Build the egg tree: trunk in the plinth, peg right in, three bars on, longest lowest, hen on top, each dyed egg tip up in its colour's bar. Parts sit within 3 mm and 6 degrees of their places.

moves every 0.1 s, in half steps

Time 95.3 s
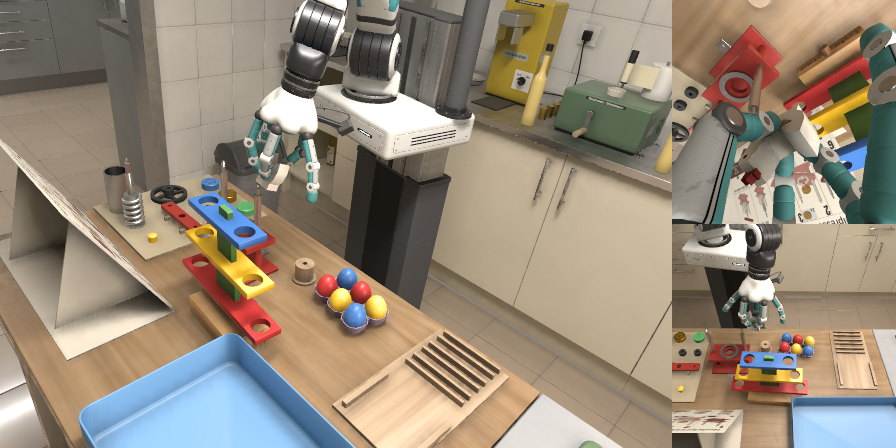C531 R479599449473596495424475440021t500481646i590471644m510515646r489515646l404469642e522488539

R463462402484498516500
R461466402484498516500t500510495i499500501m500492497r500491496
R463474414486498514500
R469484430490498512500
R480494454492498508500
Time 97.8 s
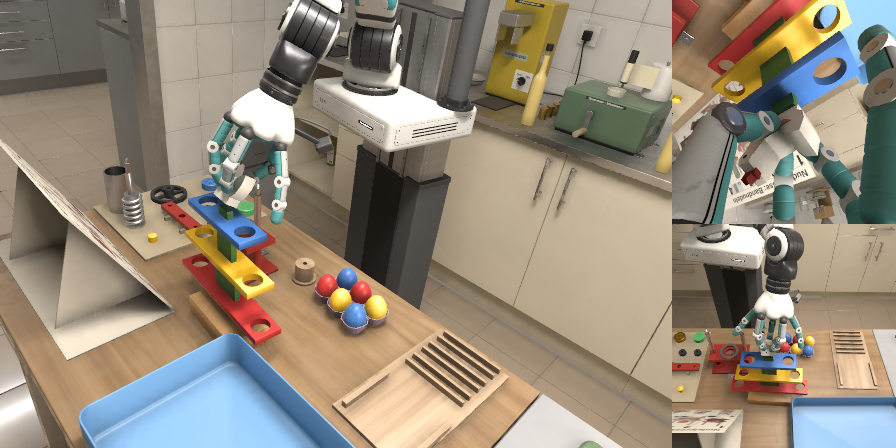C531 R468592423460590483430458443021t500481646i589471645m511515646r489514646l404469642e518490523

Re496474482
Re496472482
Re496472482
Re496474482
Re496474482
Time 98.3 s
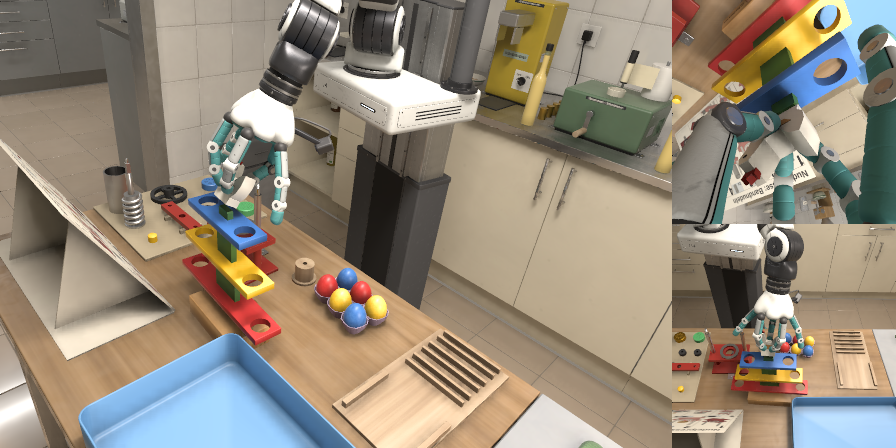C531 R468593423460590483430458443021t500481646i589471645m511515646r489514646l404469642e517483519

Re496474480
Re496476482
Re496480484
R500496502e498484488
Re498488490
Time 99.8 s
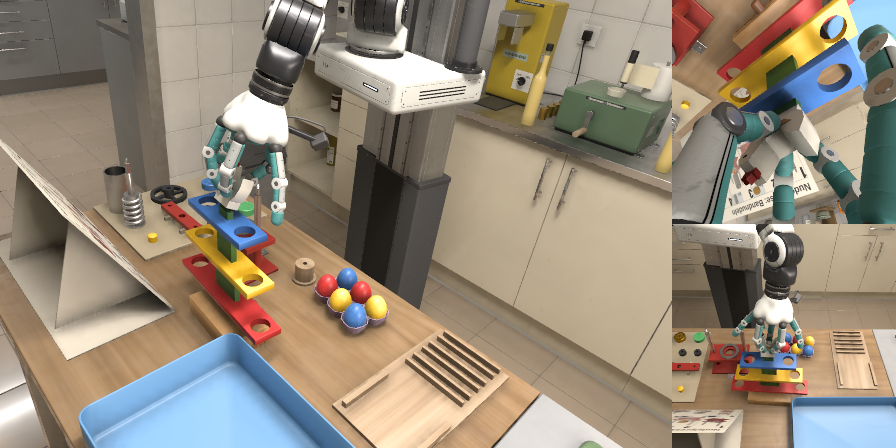C531 R468594423467594489427467440021t500481646i589471645m511515646r489514646l404469642e513478512

R498504500
R496502500502500496500
R494500498504500494500t500511494m502493498r499492497
R490500498510500490500
R490500496516500482500
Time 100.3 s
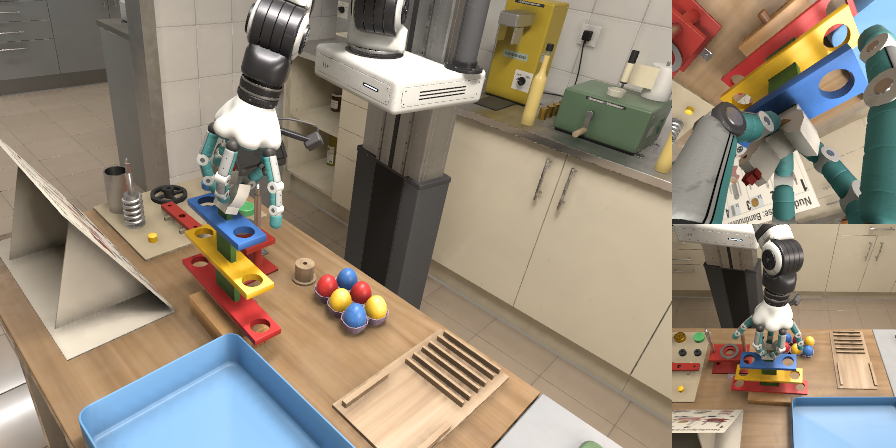C531 R467595422475597495425477437021t500481646i589471645m511515646r489514646l404469642e510482509

R492500496518500478500
R492500496520500476500
R494502498520500476500
R494504496520500476500
R494504498516500480500
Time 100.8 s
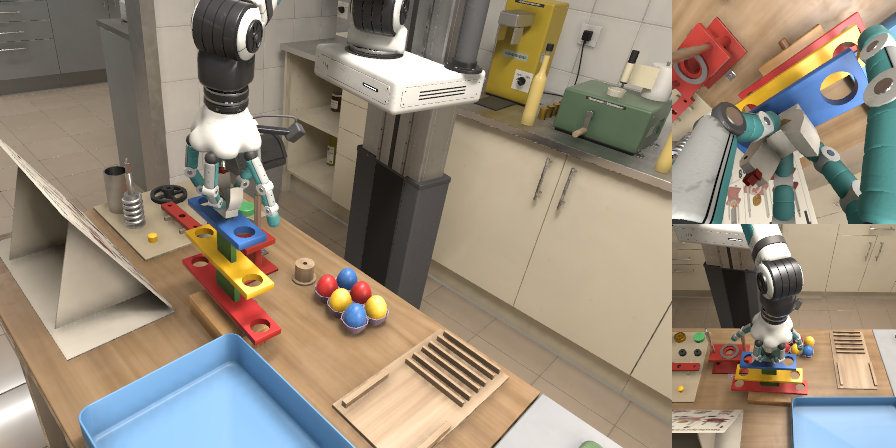C531 R465597421497599513424506436021t500481646i589471645m512515646r489514646l404469642e503495501

R496506500512500486500
R500506502506500492500
R500504504
R500500504
hold
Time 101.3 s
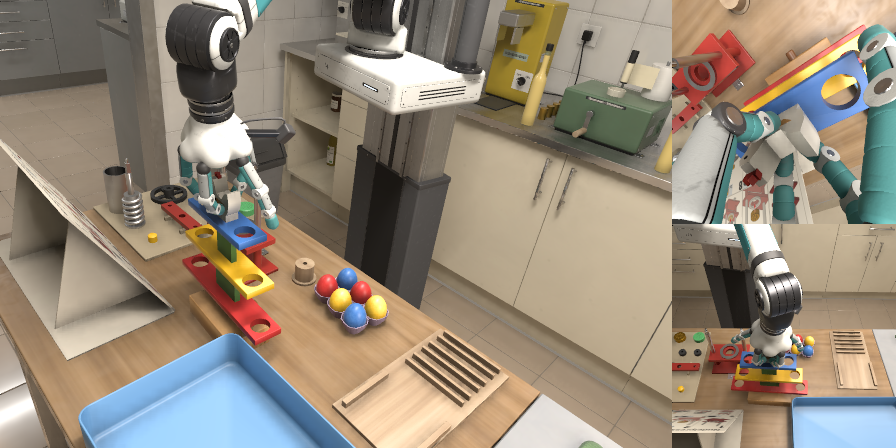C531 R465598421504598518425515436021t500481646i589471645m512515646r489514646l404469642e500501498

hold
Rt500506498m500497499r499496499
Rt500501500m500499500r500499500
Rt500499500m501500500r500501500
Rm501501500r499501500
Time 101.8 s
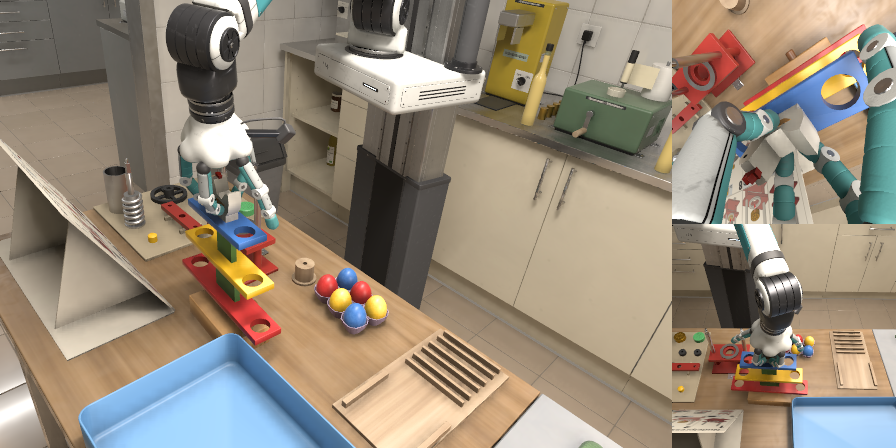C531 R465598421504598518424515436024t500479647i589471645m512516647r489516646l404469642e500501498

Rt500499499
Rm502501500r498501500
Rt500495500i502500499m504504500r496504500l499500499
Rt500492500i512496493m504506500r495506500l492497494
Rt500494500i515495491l488496491
Ri515495490r498504500l489496492
Ri512496491l490497492
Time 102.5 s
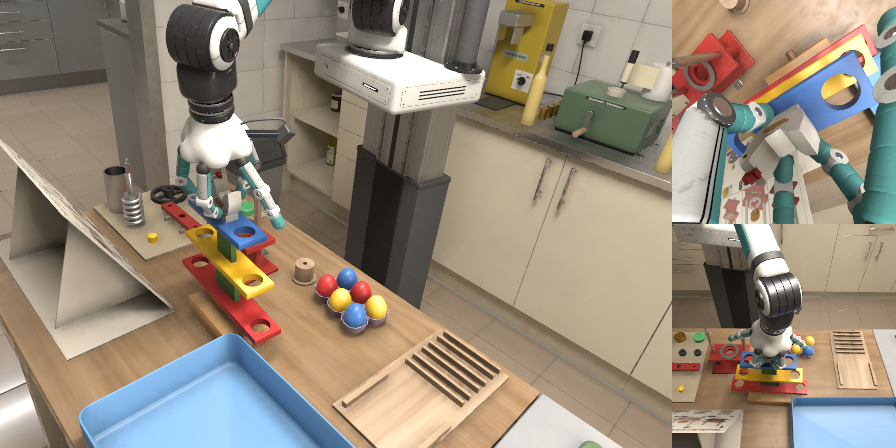C531 R465598421504598518424515436039t500472646i602467638m516522646r484522646l394465635e500501498

Ri510497492
Rl496499496
R500492502
R500484500
R500472498l497499497
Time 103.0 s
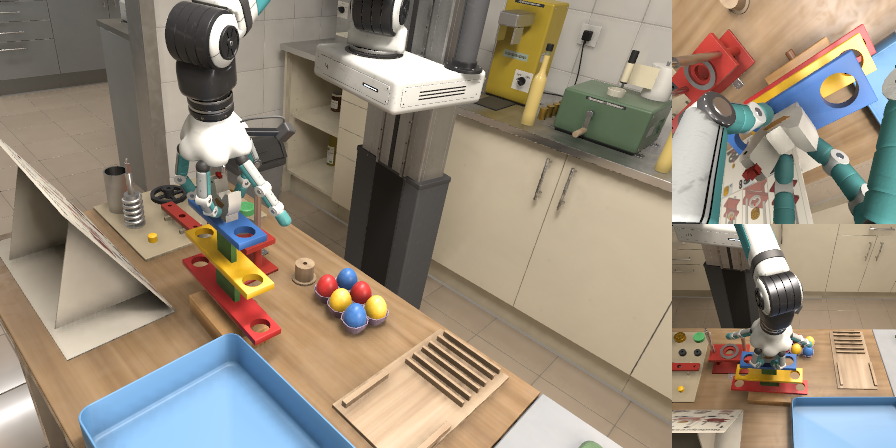C531 R465597420504598518424515436040t500472646i612464630m516522647r484522646l390464632e500500498

R504464498i501500499
R508460498
R518464498498500500500t500498500m502502500r498502500
R528472502
R542484512498502500500m501502500
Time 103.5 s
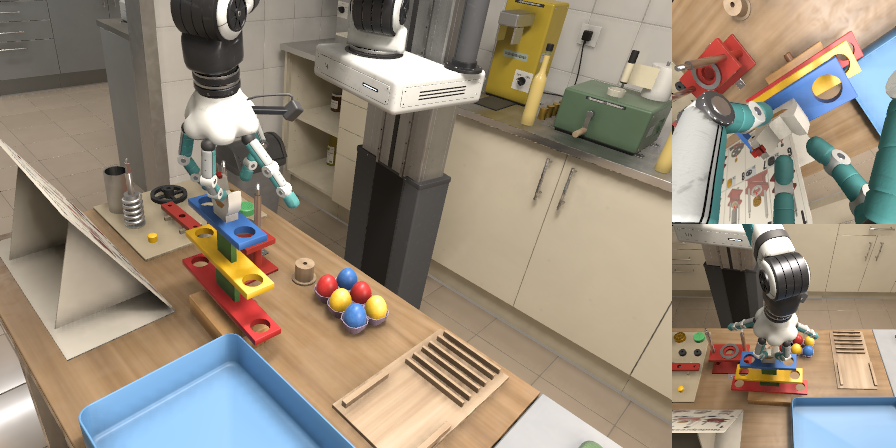C531 R468589419504598517424514436043t500471646i613464629m517523647r483524646l389464631e502497499

R554494520500508500500
R562514529500516500500
R564536537502522500500
R564556543502528500500
R560572545502534500500
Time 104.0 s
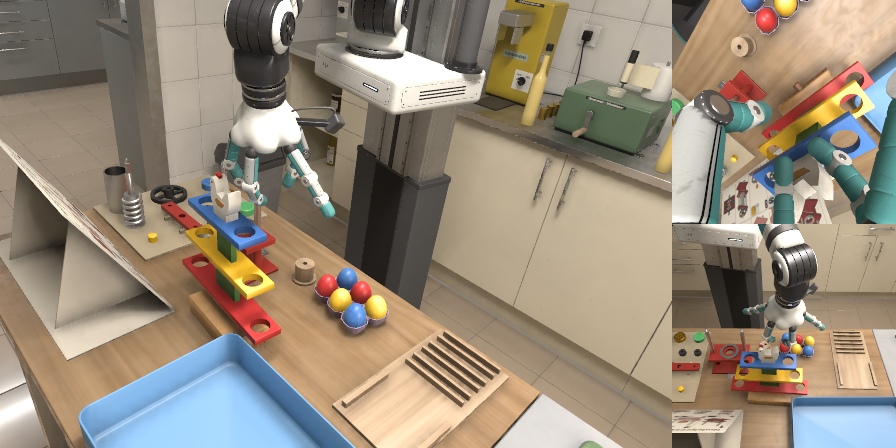C531 R482594425506598517417514447044t500470646i613464629m518524647r482524646l389464631e509488503

R558586547504538500500
R556594550504542502500
R556600550502544504500
R556600550502544504500
R552600550504542502500
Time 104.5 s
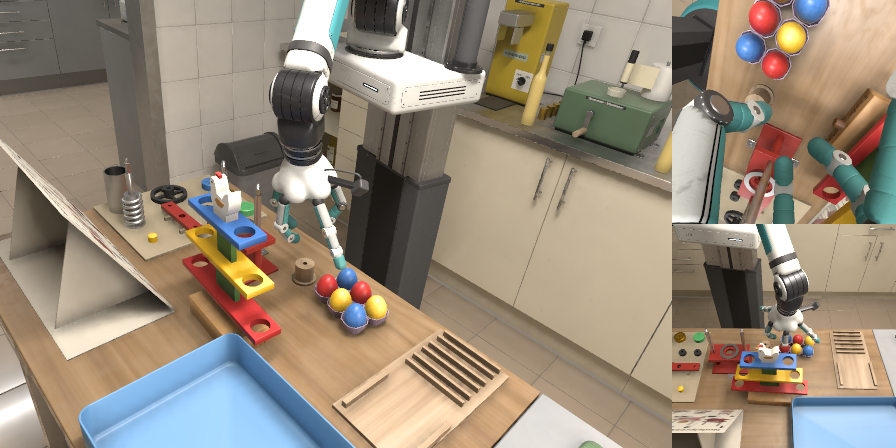C531 R498619437510598517403513482044t500470646i613464629m518524647r482524646l389464631e512490500

R546594546502540502500
R536580536502532504500
R524554526502522504500
R514530516500512502500
R504510508
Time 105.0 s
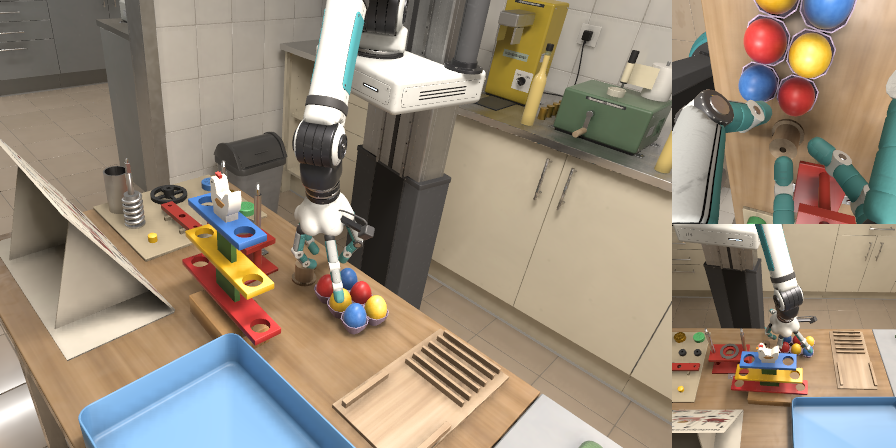C531 R508640446512598517401510512044t500470646i613464629m518524647r482524646l389464631e514497495

hold
R500498502
hold
hold
R500506502500502500500
R500516500500506500500
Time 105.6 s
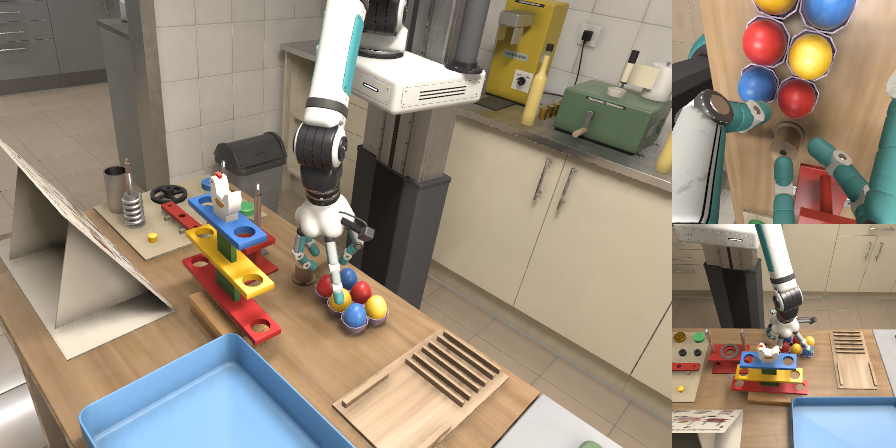C531 R508641446512598516401510513044t500470646i613464629m518524647r482524646l389464631e514497495

R502528498500510500500
R502538496500512500500
R502542498500514500500
R502540498498514500500
R502530498498510500500
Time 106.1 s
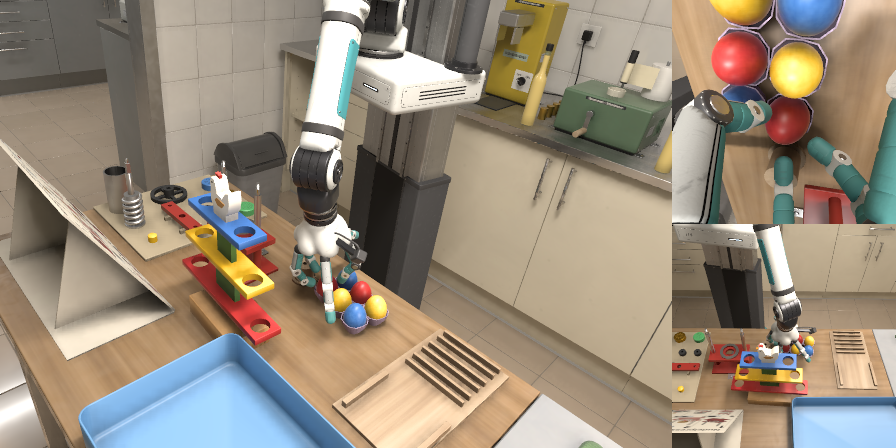C531 R509651445514598515403510524044t500470646i613464629m518524647r482524646l389464631e513505491

R502522500498506500500t500501500m499499500r501499500l498499498
R502512502500504500500t500505500m497496500r503496500
Rt500508500m495493500r505494500
R500498502t500510500m494491500r506492500l499500499
R500498502498500500500t500501499m499498499r501499499
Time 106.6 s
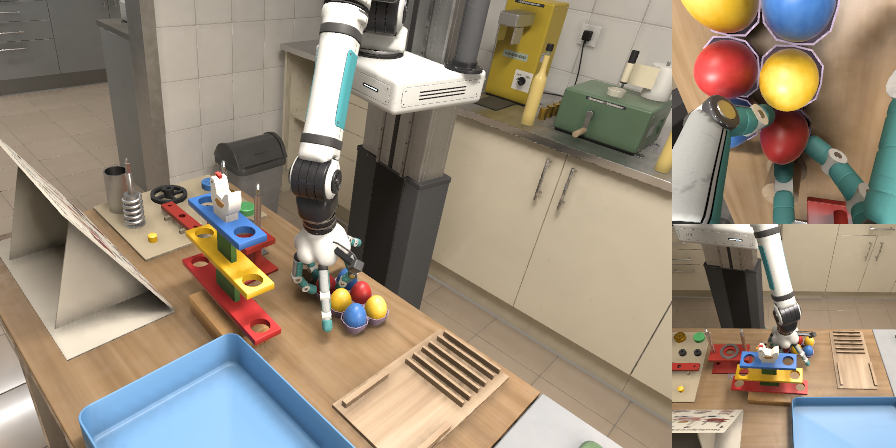C531 R509655444515598515404510527037t500474647i613464629m515522647r484522647l387463629e512508490

R500496504t500505496i496501503m497496496r503497497l502501502
R502492504t500509494i494502505m496494494r504494495l505502504
R500480502500502500500i494502505m495494496l507502506
R498468504500506500500t500509496i494502505m495493497r505494497l507502506
R494460506498518500500t500509496i494502505l505501504
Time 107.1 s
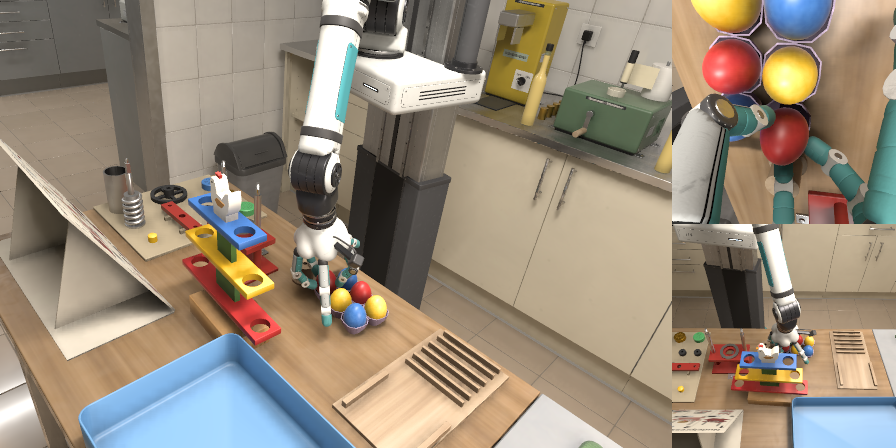C531 R509652444515598514405510528036t500474646i607465634m515521646r484521646l395466636e512505491

R490456508498532500500i494502505
R484450510498546500500i494502504l503501502
R478446512496558500500i493502504
R474444512496564498500i493502504
R472442512496566496500i493502504r504493497
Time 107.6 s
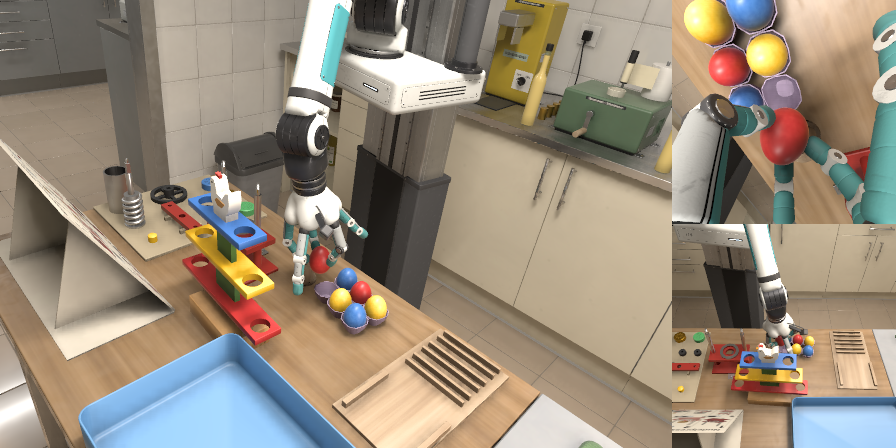C531 R505640446518598504423512562036t500475646i598469640m515521646r485521646l402468641e509492500

R472442512496566496500i493502504
R472444512496564494500
R470448510496558494500
R470450508498556494500
R468450506498556492500
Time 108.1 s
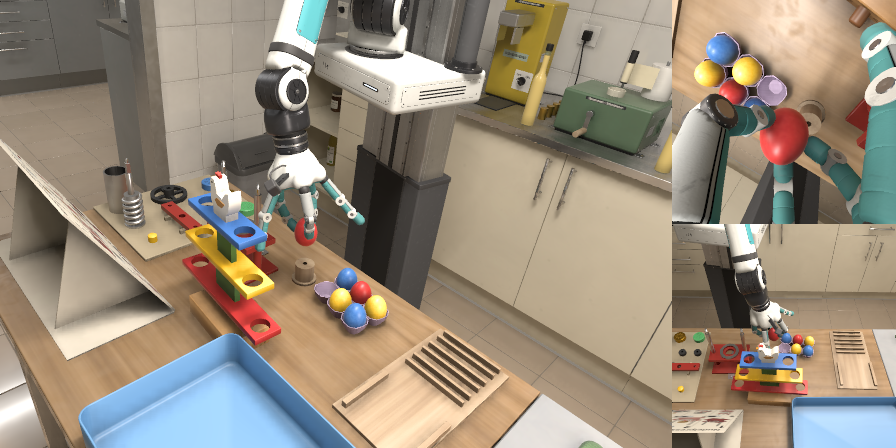C531 R496624448521597488477517596036t500475646i591471645m515521646r484521646l403468642e506481511

R464448506496556490500
R458448508494558490500
R454448508494560488500
R450450508494562486500
R444452508494564484500
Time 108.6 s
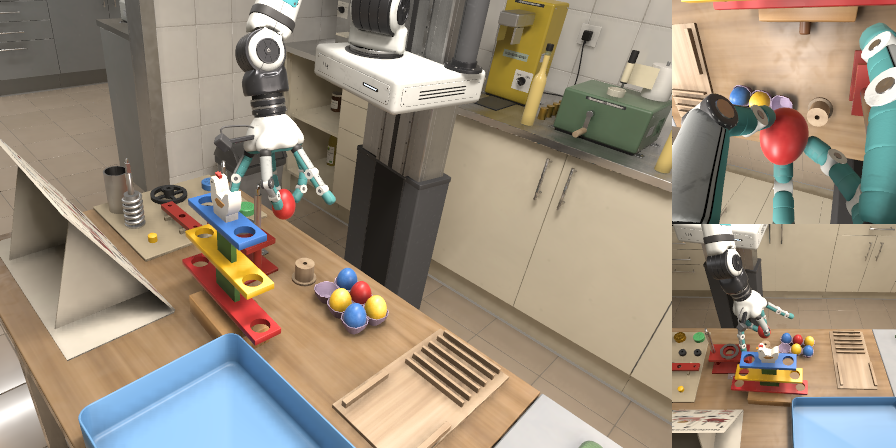C531 R485611449520594471533522592036t500475646i590471645m515521646r484521646l403468642e504473523

R440460511494564482500
R438470513492562482500
R438482515494558482500
R442492515496554482500
R450498512496544484500
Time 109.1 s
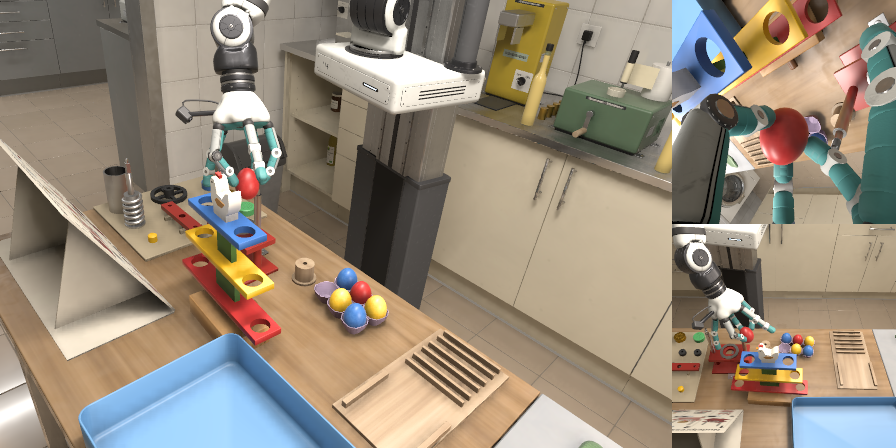C531 R468604451515588456580516558036t500475646i590471645m515521646r484521646l403468642e499470530

R462504512498534488500
R472506510498526492500i499500500m496492496r505494497
R478506508498522492500
R474510510500524492500
R470516510500526490500
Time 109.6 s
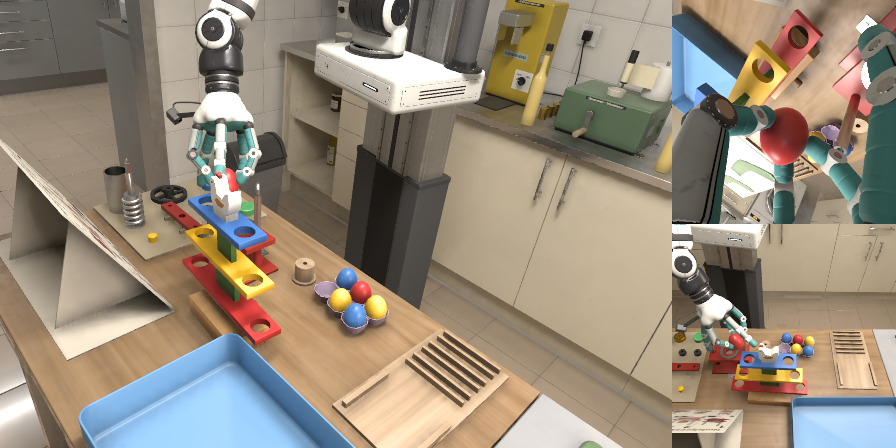C531 R459606453511586451593508535035t500474646i589471645m515521646r485521646l403468642e495472531

R464524510500530490500
R458532510500532490500
R458542506502526494500
R462552502504518500500
R470562496508502508500
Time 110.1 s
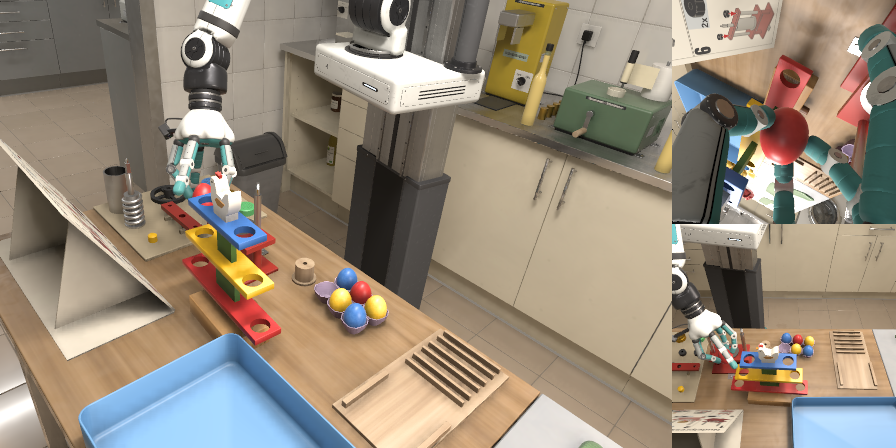C531 R449617454505587450599501511035t500474646i589471645m515521646r485521646l403468642e487479527

R478564492510488514500
R488556488508478518500
R496542490506474518500
R500526494504478514500
R502512496504486510500
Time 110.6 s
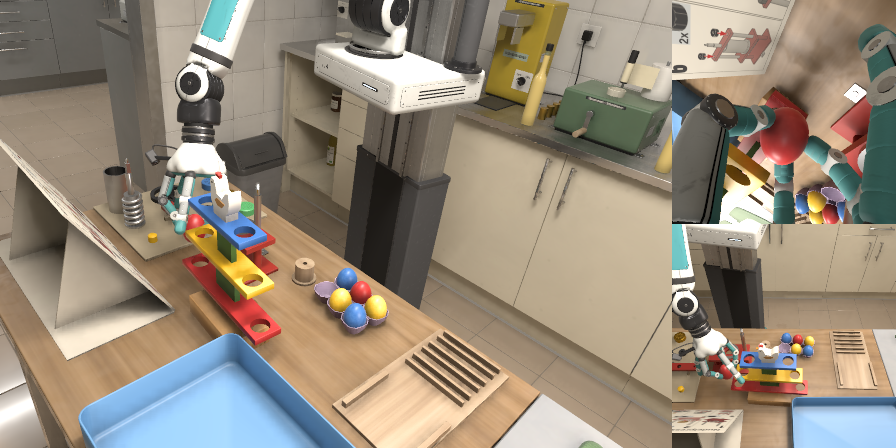C531 R445631451501590457595513529035t500474646i589471645m515521646r485521646l403468642e483488519

hold
R502498502
hold
hold
R506500498498504502500
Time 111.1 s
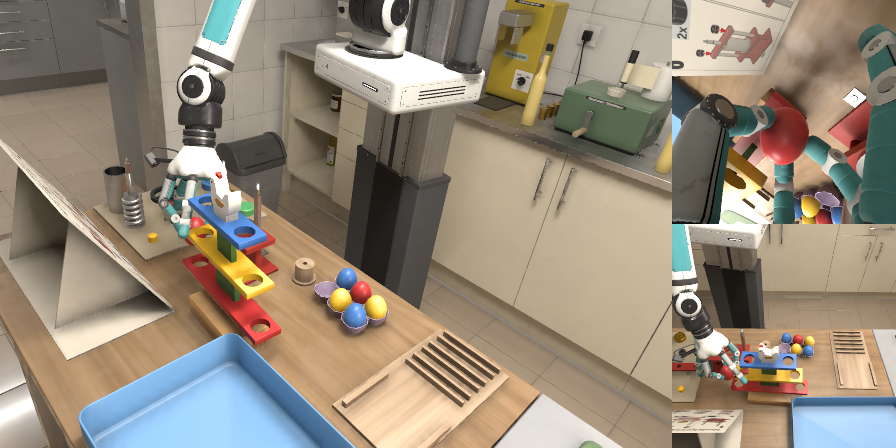C531 R445631451500591458594514531035t500474646i589471645m515521646r485521646l403468642e483489518

R514504496498508504500
R520508492498512506500
R520508490498512506500
R512510490
R506512488
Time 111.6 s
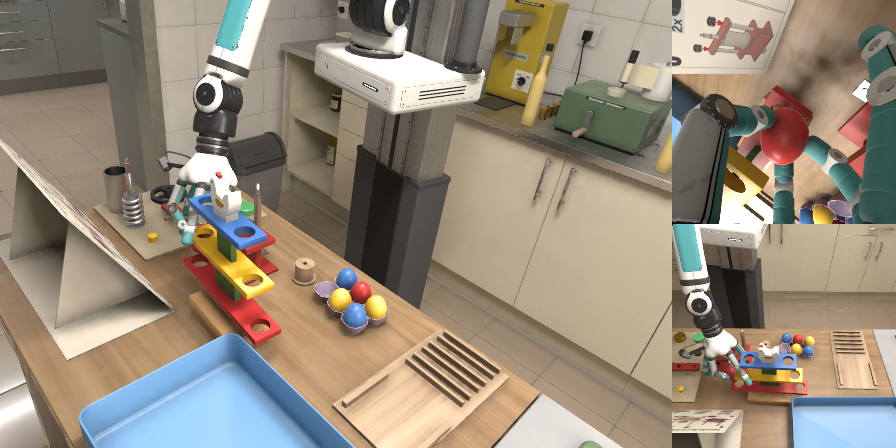C531 R449634448493590458595518524035t500474646i589471645m515521646r485521646l403468642e486489515

R500512488
R500510488
R502510490
R502512490
R502510494
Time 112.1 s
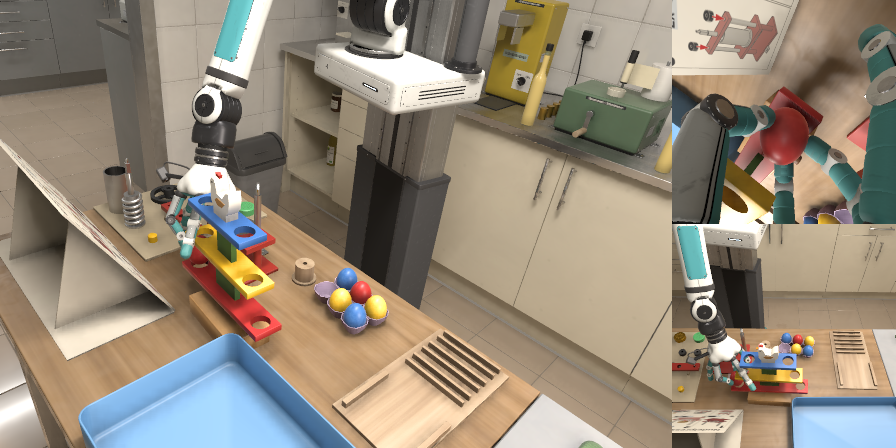C531 R449638444493590457595518523035t500474646i589471645m515521646r485521646l403468642e485493512

R502506498t500507497m496495497r503495498l498500499
Rt500502499m499498499r501498499l499500500
R500500504t500499500m501500500r500501500
Rm501500500
Rt500499500m501501500r500501500
